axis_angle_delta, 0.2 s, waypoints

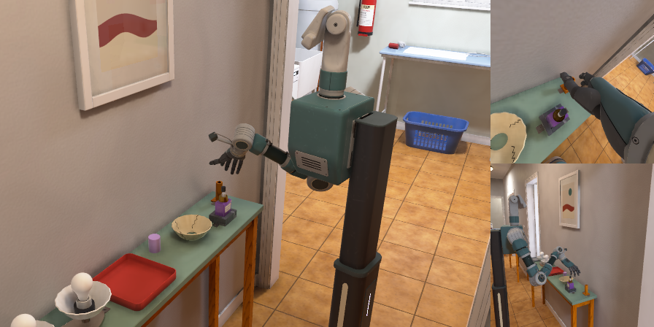R 497 -77 978, 11 18 -98, 69 -72 -5, 34, tips 70 85 88, 23 136 104, 4 133 119, -18 108 120, -34 81 105. Base. Camera -619 1263 1787, 56 -73 -40, -78 -62 4

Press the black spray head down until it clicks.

position: 0.0 0.0 0.0; gripper: 2.6; thumb: -1.3 1.9 -1.4; index: 0.4 0.6 -0.6; middle: 0.0 1.7 -1.3; ring: 0.1 3.0 -1.7; little: -0.6 3.8 -1.7
